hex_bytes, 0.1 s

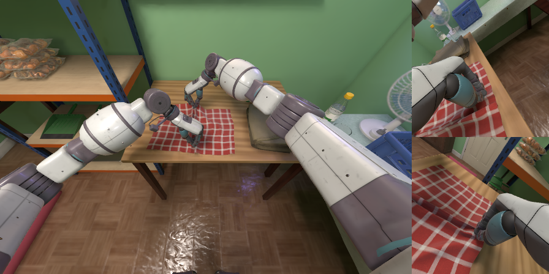R -64 555 680, 1 100 0, -100 1 -1, 0, tips 18 53 153, 30 61 154, 6 68 152. L -61 554 405, -1 100 0, -100 -1 1, 0, tips 20 -57 151, 31 -65 155, 5 -57 152. Base. Head 0 52. Camera 1384, 0 78 62, 100 0 0

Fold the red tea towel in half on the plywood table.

7FF7FB7F6800800800FFF8008008008008008008008008008007FF7F6800800800FFF7FA82C80D8007E480D7FC7F180C800800800800800
